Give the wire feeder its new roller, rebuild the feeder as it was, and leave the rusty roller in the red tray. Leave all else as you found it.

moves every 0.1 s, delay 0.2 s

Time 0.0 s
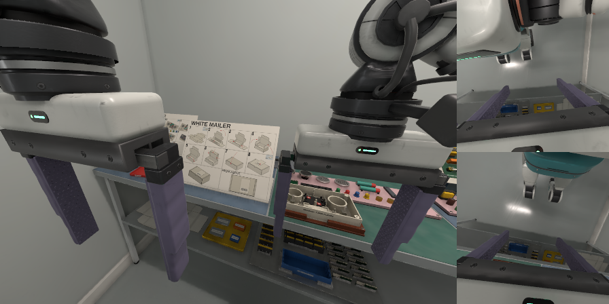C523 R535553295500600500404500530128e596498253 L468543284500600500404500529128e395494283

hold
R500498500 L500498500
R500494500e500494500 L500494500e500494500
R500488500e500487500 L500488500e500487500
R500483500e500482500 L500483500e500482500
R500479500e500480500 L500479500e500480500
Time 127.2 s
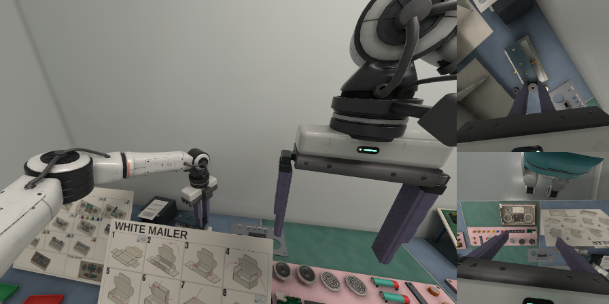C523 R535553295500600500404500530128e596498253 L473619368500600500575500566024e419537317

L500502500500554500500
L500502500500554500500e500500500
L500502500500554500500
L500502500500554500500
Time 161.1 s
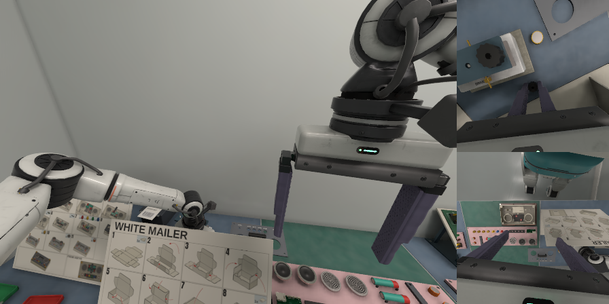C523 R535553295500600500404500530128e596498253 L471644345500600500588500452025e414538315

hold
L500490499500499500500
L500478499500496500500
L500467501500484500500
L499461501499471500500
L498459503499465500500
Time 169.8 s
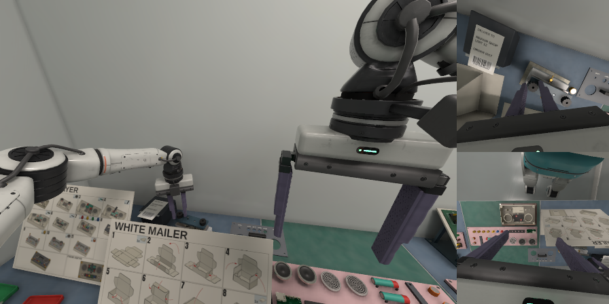C523 R535553295500600500404500530128e596498253 L448619376500600500588500547032e410533313

L500500500500446500500
L500500500500446500500
L500500500500446500500
L500500500500450500468e499502500
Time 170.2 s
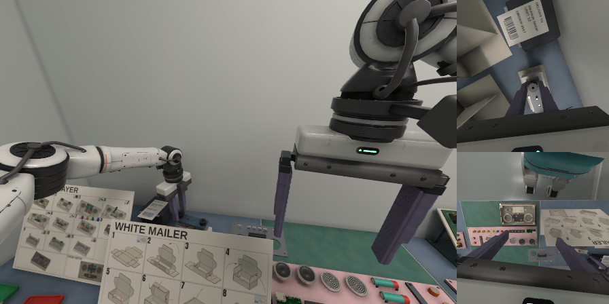C523 R535553295500600500404500530128e596498253 L448619376500600500526500597032e411531313

L500500500500469500500
L499500500500489500500
L500500500
hold
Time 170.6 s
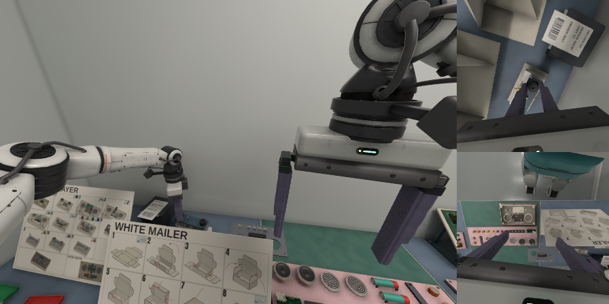C523 R535553295500600500404500529128e596498253 L448619376500600500468500595032e411532313

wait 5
L501501500
hold
hold
L501501500500523500500
L501501500500546500500
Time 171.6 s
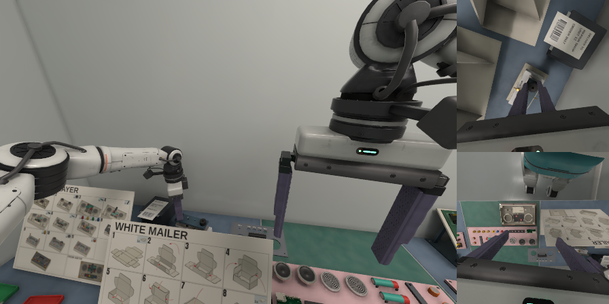C523 R535553295500600500404500530128e596498253 L448619376500600500468500595025e411532313

L501501500500553500500
L501501500500554500500
L501501500500555500500
L501501500500555500500
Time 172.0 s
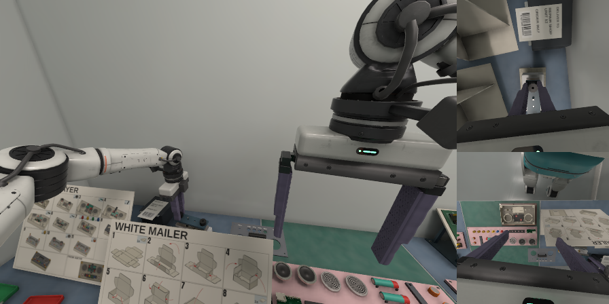C523 R535553295500600500404500530128e596498253 L448619376500600500540500592025e410534313

L501501500500555500500
L501501499500555500500
L501501499500555500500
L501501499500554500500e499500499
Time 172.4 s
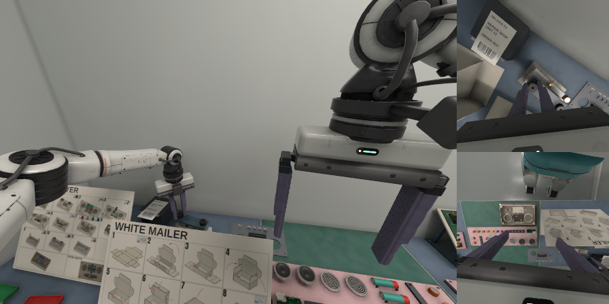C523 R535553295500600500404500530128e596498253 L448619376500600500595500532025e410536313

L501501499500554500500
L501501499500555500500
L500501499500555500500
L500501499500555500500
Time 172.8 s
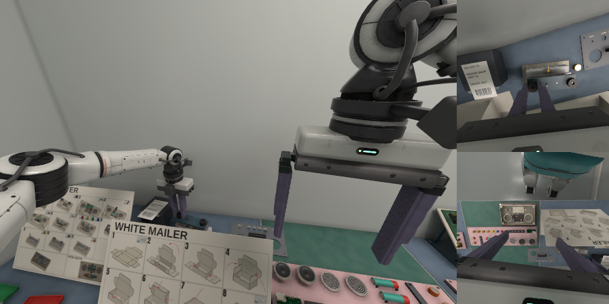C523 R535553295500600500404500530128e596498253 L448619376500600500588500452025e409536313

L500501499500554500500
L500501499500554500500
L500501500500554500500
L500501500500554500500e500498499
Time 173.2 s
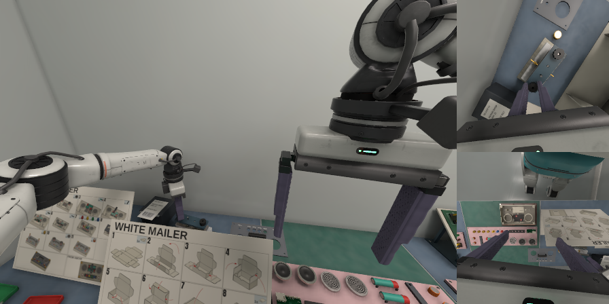C523 R535553295500600500404500530128e596498253 L448619376500600500524500403025e409538313

L500501500500554500500
L500501500500554500500
L500501500500554500500
L500501500500554500500
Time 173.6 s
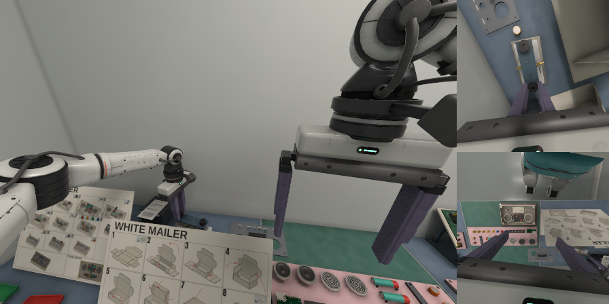C523 R535553295500600500404500530128e596497253 L448619376500600500445500416025e409538313

L500501501500554500500
L500501501500554500500
L500501501500554500500
L500501501500550500510
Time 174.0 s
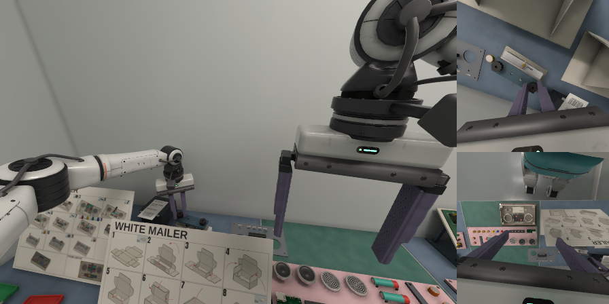C523 R535553295500600500404500530128e596498253 L448619376500600500401500484025e409540313

L500501501500531500507
L500501501500507500500
L501501501500479500500e502497501
L500500500500457500500
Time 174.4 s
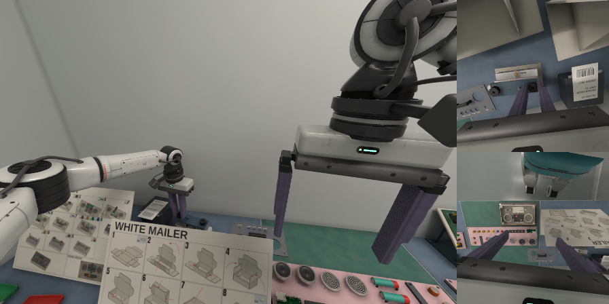C523 R535553295500600500404500530128e596498253 L448619376500600500404500530035e408540313

L500499500500448500500
L500500500500446500500
L500500500500446500500e501496500
L500500500500446500500
